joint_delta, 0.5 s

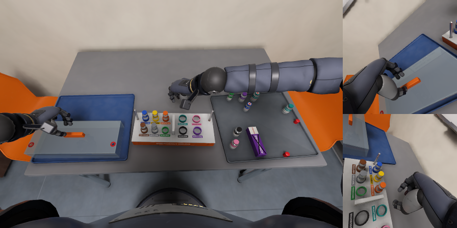R joints 85 36 -107 111 51 -40 44, 496 -28 861, 3 3 -100, 66 75 4, 14, tips 15 27 124, 15 67 126, 7 43 73, -10 41 65, -22 39 59. L joints 24 99 -57 132 34 -38 67, 385 379 865, 0 0 -100, -100 0 0, 26, tips 15 -26 124, 24 -67 125, 7 -67 126, -10 -40 66, -21 -39 60. Torso joints 679. Base. Head -1 58. Camera 119 0 1376, 53 -1 -85, -1 -100 0

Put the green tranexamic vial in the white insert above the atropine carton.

R561608419414744622206500t500500500i500500500m500500500r500499501l500500500 L500500501500502499499500t500501500i500500500m500500500r500500500l500500500 B500500500 E500500
